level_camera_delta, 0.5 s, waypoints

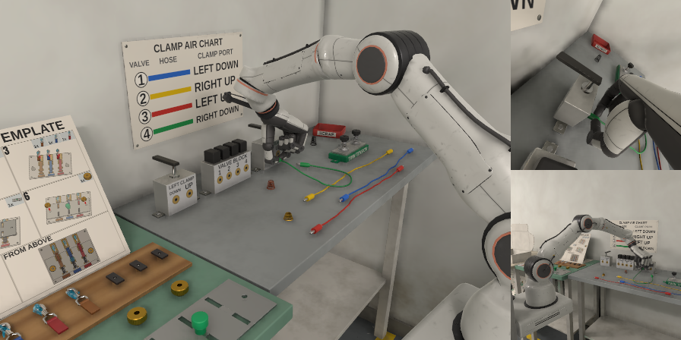R 71 453 1171, 0 100 1, 68 -1 73, 0, tips 24 53 154, 26 79 155, 9 64 89, -14 61 80, -31 59 72. Base. Camera 479, 0 38 93, 100 0 0

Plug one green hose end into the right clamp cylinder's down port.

R481498513500500501500t506528484i506475484m500500500r500500500l501500500 B500500500
